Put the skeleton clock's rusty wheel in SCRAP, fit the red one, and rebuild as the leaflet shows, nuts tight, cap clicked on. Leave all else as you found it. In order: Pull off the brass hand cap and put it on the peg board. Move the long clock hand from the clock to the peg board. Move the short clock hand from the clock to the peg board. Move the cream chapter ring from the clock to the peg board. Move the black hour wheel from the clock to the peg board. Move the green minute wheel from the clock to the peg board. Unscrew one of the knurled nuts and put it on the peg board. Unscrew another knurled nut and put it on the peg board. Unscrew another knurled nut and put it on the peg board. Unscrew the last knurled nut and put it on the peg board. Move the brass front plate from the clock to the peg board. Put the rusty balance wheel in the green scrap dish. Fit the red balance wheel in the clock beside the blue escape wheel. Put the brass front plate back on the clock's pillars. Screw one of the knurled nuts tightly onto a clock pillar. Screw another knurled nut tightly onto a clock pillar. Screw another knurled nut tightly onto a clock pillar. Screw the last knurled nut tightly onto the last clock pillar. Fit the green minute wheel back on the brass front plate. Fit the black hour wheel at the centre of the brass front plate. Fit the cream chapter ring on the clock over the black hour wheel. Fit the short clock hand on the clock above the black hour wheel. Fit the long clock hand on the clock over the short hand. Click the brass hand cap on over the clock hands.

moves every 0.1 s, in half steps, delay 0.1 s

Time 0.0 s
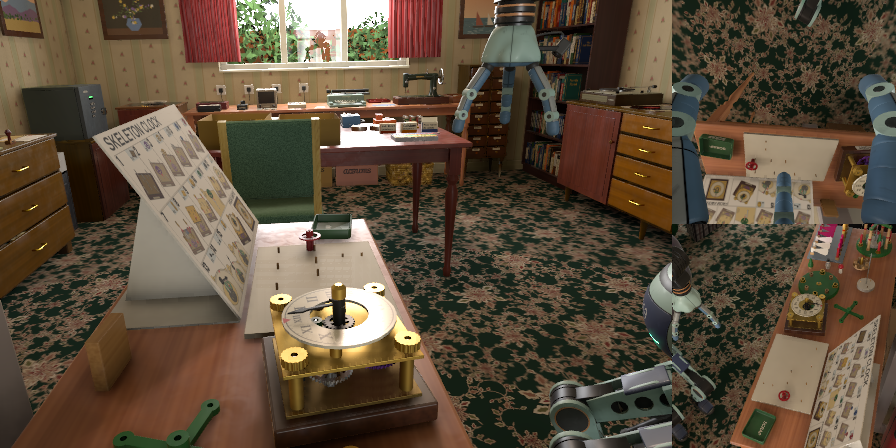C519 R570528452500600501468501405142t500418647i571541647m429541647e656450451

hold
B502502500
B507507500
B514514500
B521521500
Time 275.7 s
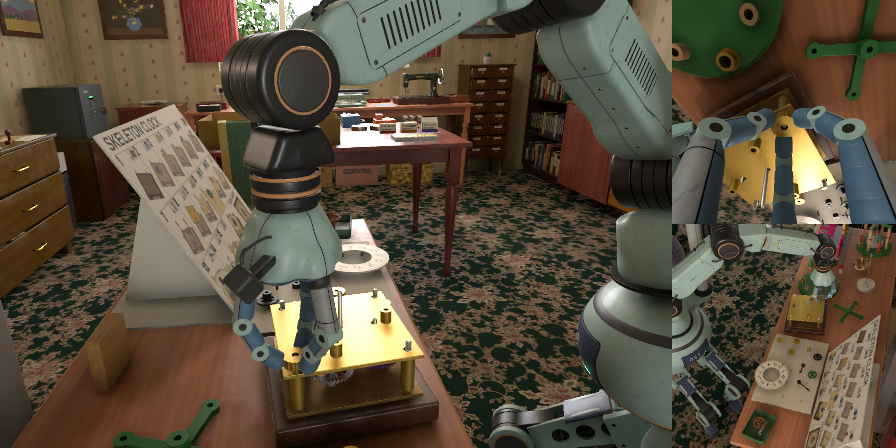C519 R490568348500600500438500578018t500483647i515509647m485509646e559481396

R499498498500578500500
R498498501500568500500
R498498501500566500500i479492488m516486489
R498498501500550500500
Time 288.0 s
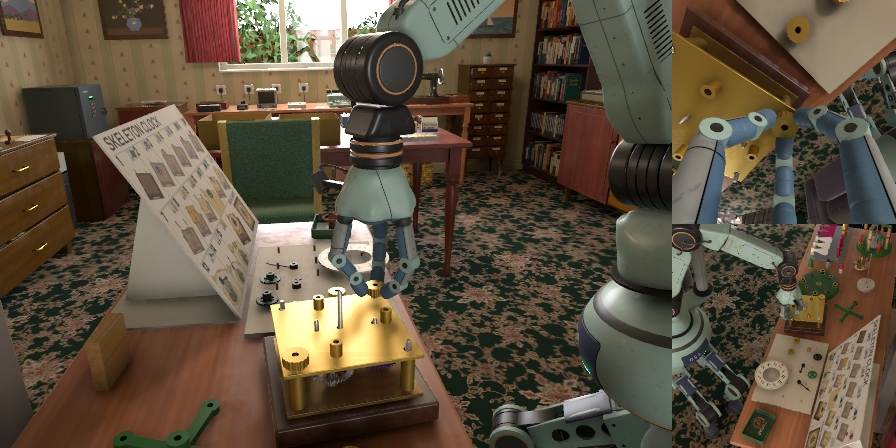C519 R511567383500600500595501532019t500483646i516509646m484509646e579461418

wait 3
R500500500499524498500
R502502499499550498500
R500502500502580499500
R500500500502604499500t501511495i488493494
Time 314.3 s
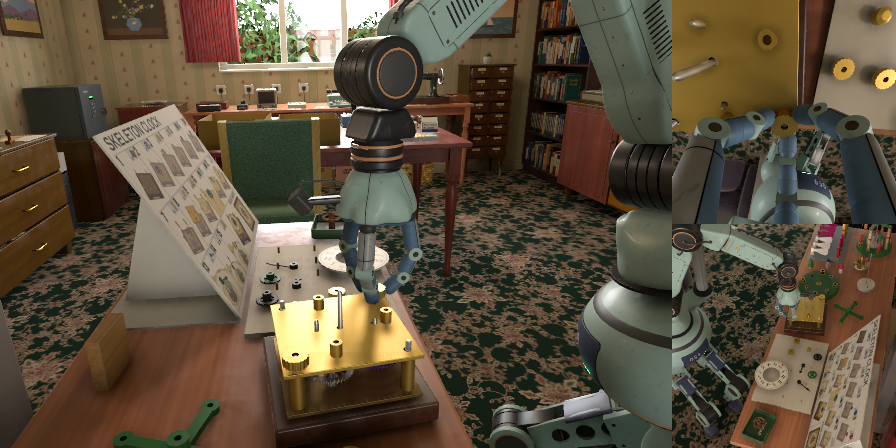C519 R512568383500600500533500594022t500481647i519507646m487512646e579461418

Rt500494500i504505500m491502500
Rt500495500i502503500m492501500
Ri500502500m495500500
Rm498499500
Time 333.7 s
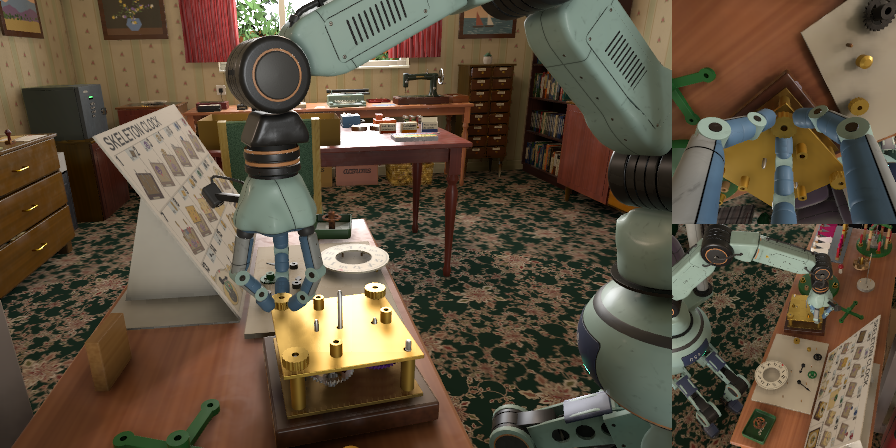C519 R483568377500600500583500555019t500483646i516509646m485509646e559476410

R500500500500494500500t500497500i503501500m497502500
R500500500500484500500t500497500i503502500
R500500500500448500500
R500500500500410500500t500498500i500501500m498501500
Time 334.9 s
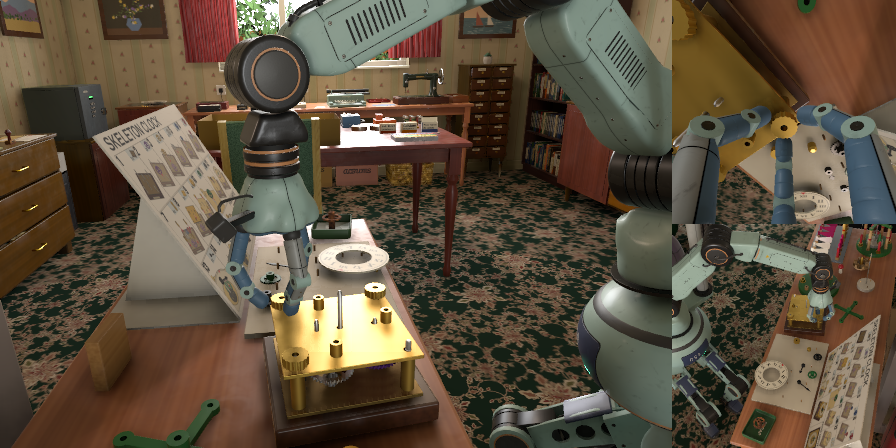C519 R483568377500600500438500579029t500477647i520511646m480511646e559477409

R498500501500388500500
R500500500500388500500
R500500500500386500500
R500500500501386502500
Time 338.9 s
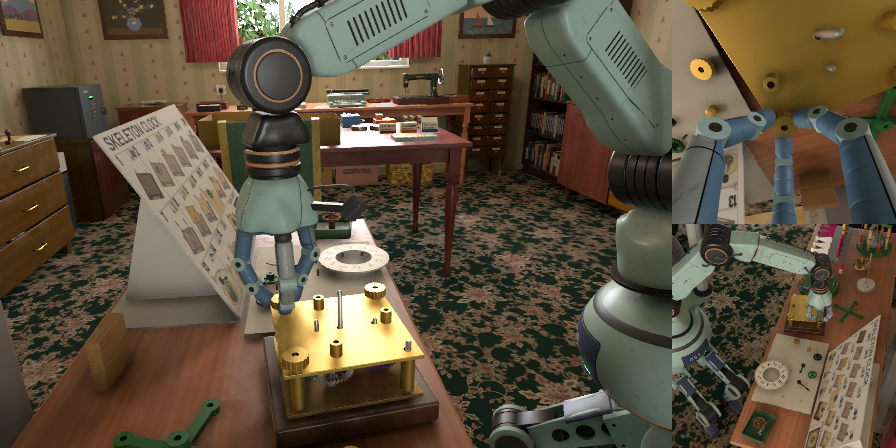C519 R483568377500600500424500435019t500483646i516509646m485509646e559476410

R499500498500614500500
R499500498500614500500
R499500498500614500500
R499500498500614500500
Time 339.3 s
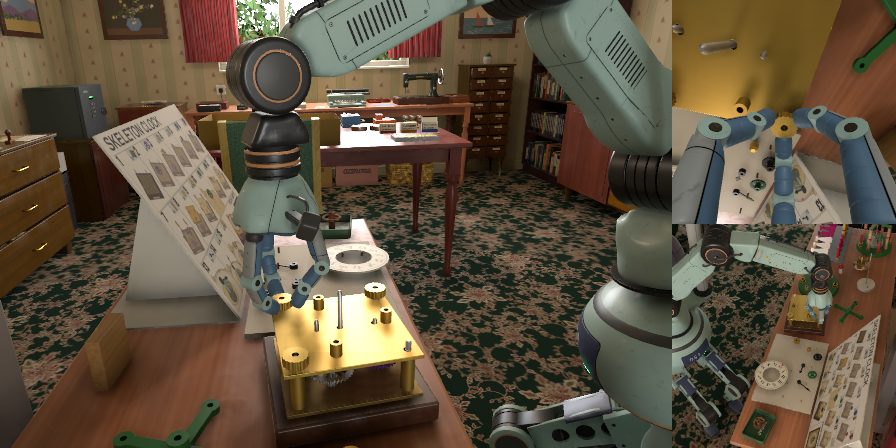C519 R483568377500600500401500514019t500482646i515509646m485508646e559477409

R499500498500614500500
R497500499500612500500
R498500501500612500500
R498500501500614500500i488492494m513494494
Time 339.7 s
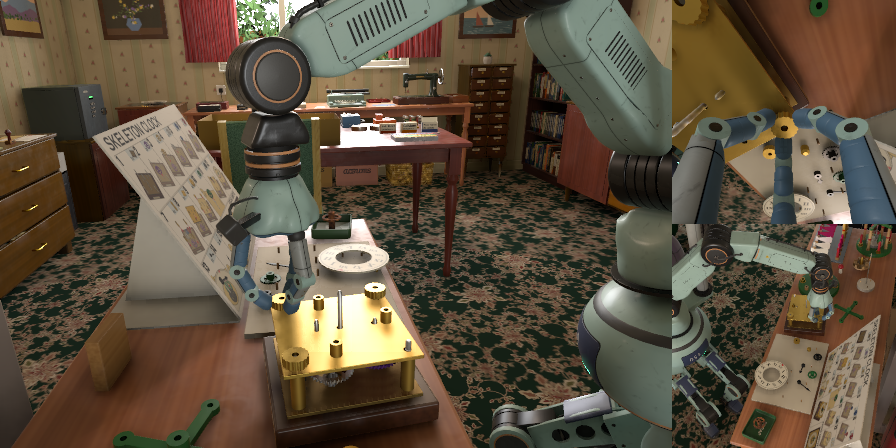C519 R483568377500600500445500583019t500483646i515509646m484508646e559477409

R498500501500614500500
R500500500500612500500
R498500501500614500500
R498500501500612500500
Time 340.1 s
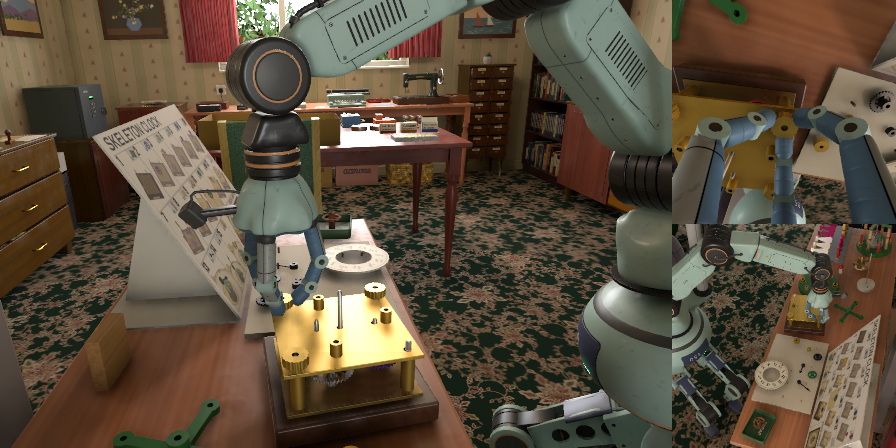C519 R483568376500600500527500596019t500483646i516509646m485509646e559477409

R498500501500604500500
R500500500500566500500
R500500500500524500500
Rt500509496i489493494m510494495
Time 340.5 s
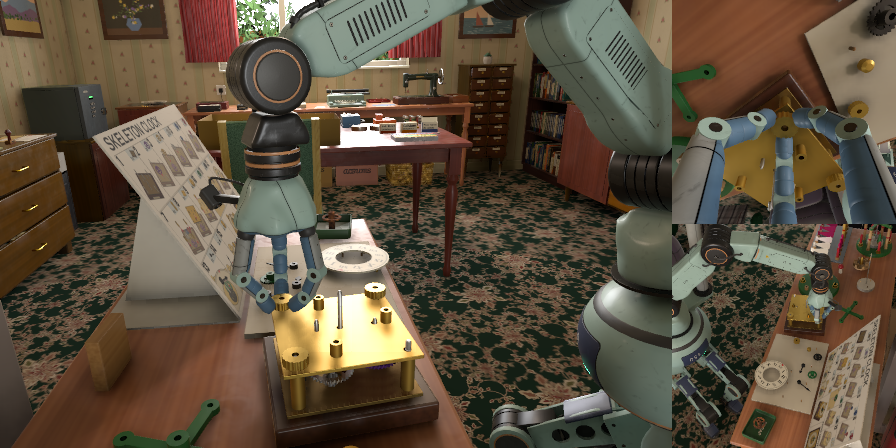C519 R483568376500600500582500557019t500483646i516509646m485509646e559476409

Rt500507497i491494495m508495496
Rt500506498i493496497m506497498
R498500501500498500500t500502499i498498499m502499499
R498498501500496500500t500499500i501500500m499500500
R501500502500492500500t500497500i503501500m498501500
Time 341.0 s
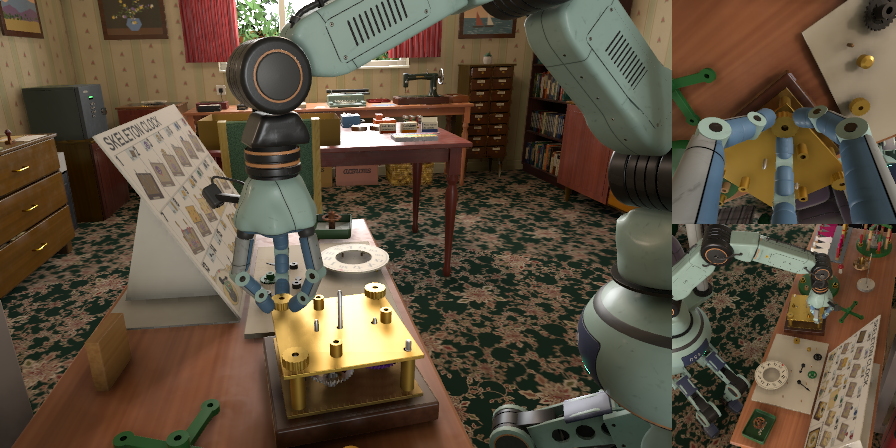C519 R483568376500600500583500555020t500482647i516509646m484510646e559476409

R500500500500484500500t500496500i503502500m497502500
R500500500500448500500
R500500500500410500500i501501500
R500500500500390500500t500499500
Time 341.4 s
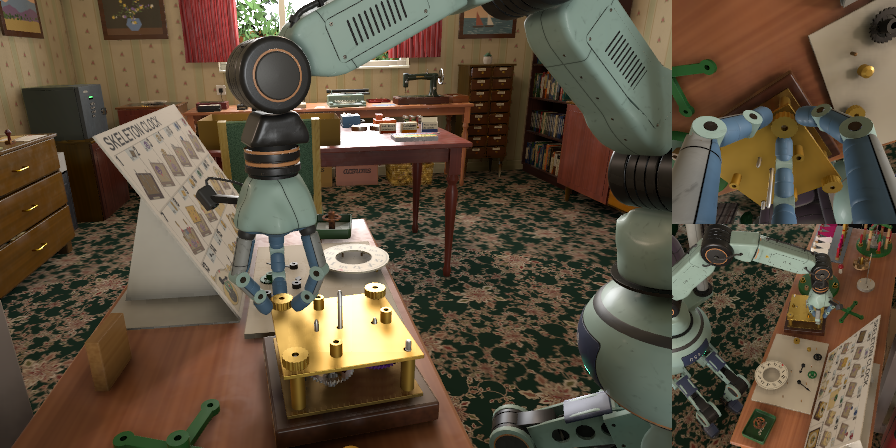C519 R483568377500600500571500570028t500478647i519511646m481511647e559476410

R500500500500386500500
R500500500500386500500t500499500
R500500500500388500500i501501500m499500500
R500500500498388501500
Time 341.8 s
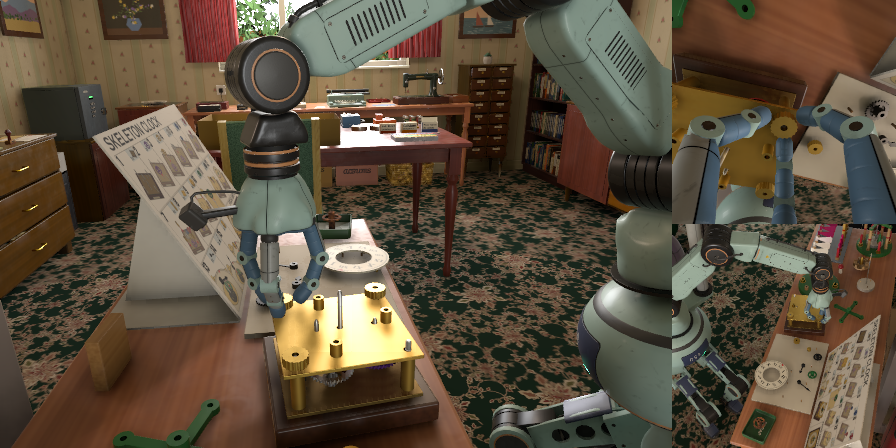C519 R483568377500600500496500600029t500477647i519511646m481512647e559477409

R500500500498388501500
R500500500501386502500
R500500500501386502500
R500500500500388500500
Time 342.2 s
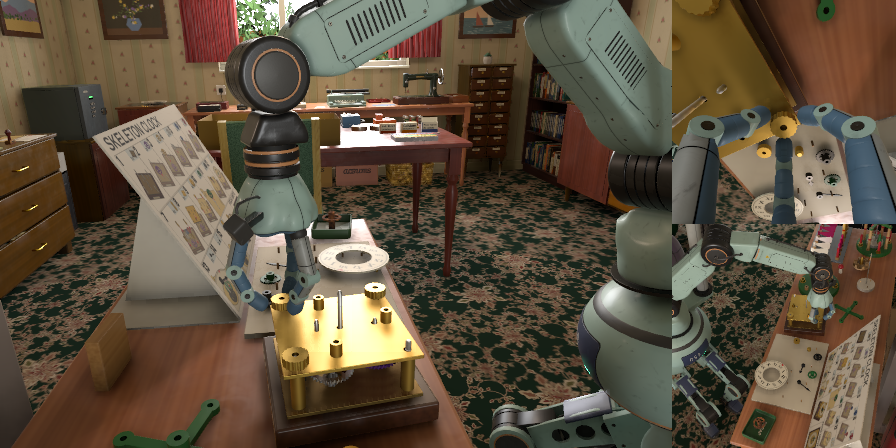C519 R483568377500600500423500563031t500477647i520512646m480512647e559477409

R500500500500388500500
R500500500500388500500
R500500500500386500500
R500500500500386500500
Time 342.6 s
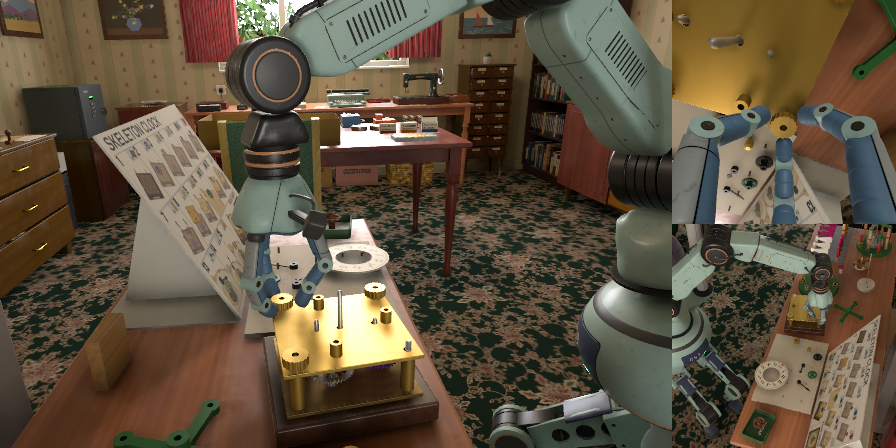C519 R483568377500600500401500485031t500477647i520512646m480512647e559477409

R500500500500386500500
R500500500500388500500
R500500500498388501500
R500500500498388501500
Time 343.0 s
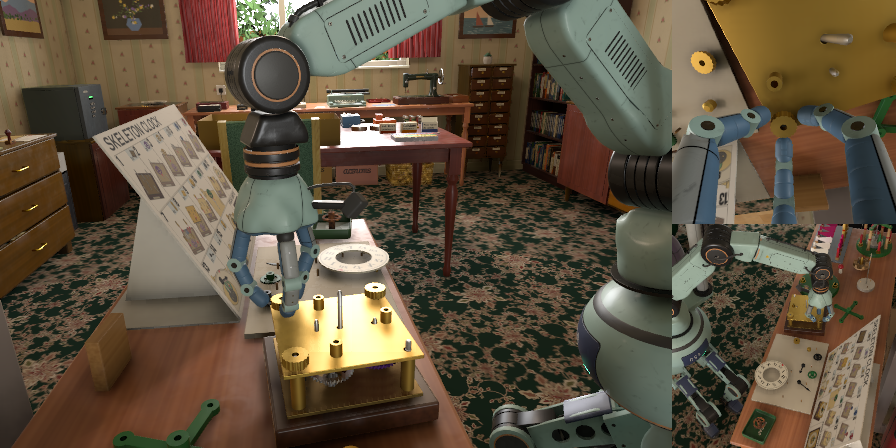C519 R483568377500600500446500416031t500477647i520512646m480512647e559477409

R500500500501386502500
R500500500501386502500
R500500500500388500500
R500500500500388500500
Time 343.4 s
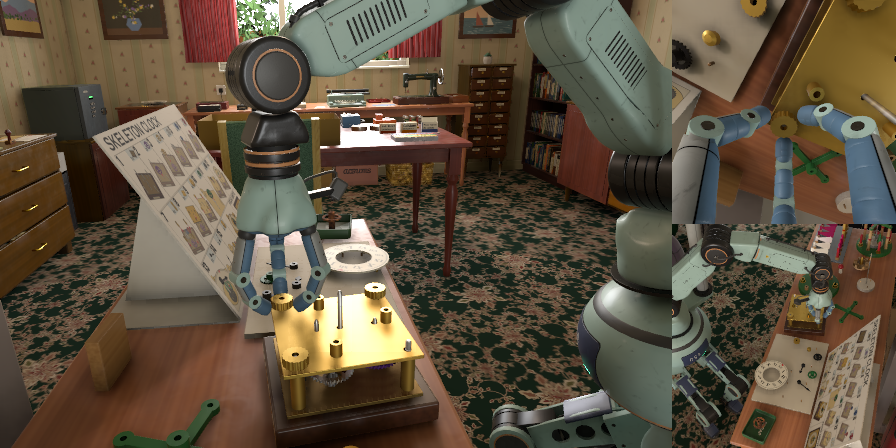C519 R483568376500600500528500404031t500477647i520512646m480512647e559477409

R500500500500388500500
R500500500501386502500
R500500500499388503500
R500500500498386501500
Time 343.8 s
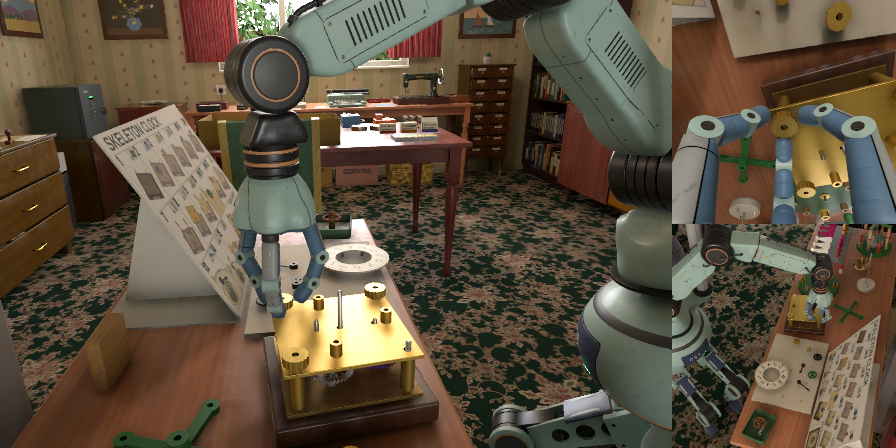C519 R483568377500600500590500456031t500477647i520512646m480512647e559477409

R500500500500394500500
R500500500500434500500
hold
hold
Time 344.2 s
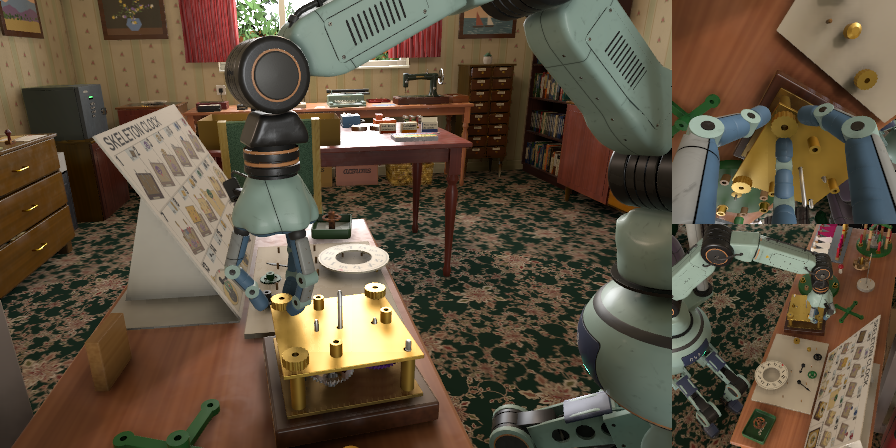C519 R483568376500600500597500525031t500477647i520512646m480512647e559477409

R500500500500500500500
hold
Rt500505500i496498500m504497500
R500502500500504500500
R500502500500516500500t500505500i496498500m505498500
R500500500500552500500t500505500i496497500m505498500
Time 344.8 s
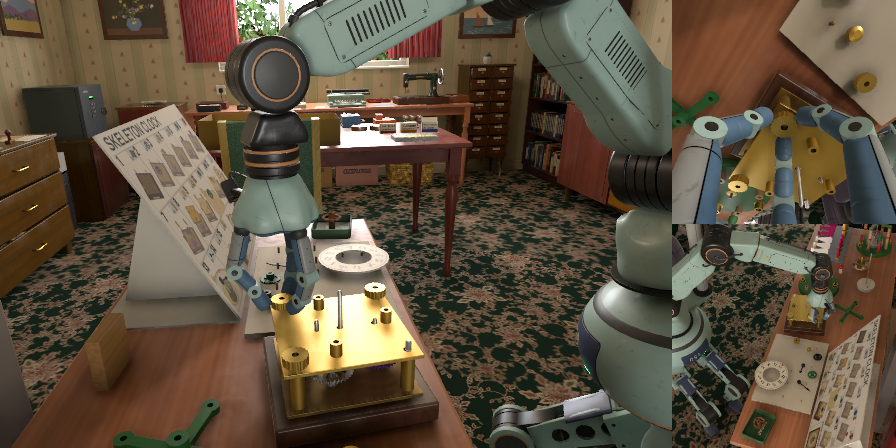C519 R483568377500600500597500525024t500480647i518511647m482510647e559477409

R500500500500592500500t500501500i499499500m501499500
R500500500500608500500t500506497i492496496m508494496
R500500500502612499500t500512494i484492491m514490491
R500500500502612499500t500516492i480490488m519488488
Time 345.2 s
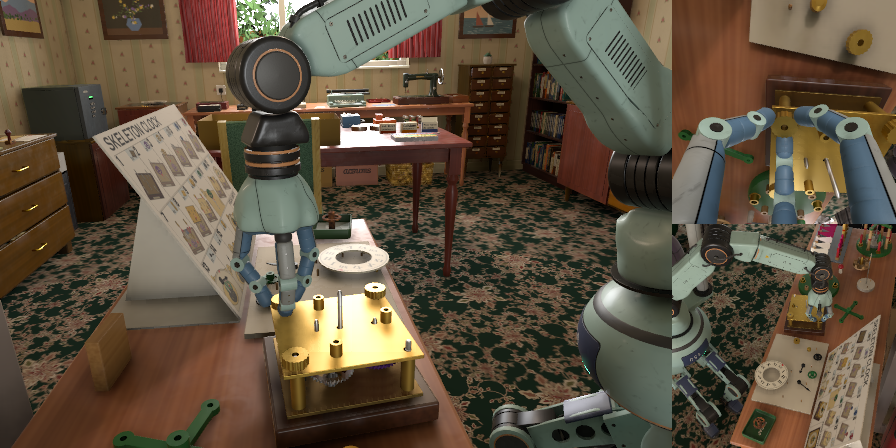C519 R483568377500600500595500468021t500482647i517509647m484509647e559476410

R500500500500614500500t500515492
R500500500500614500500m517489489
R500498500499612498500i482491490
R500498500499614498500t500514493i482490490m517488489
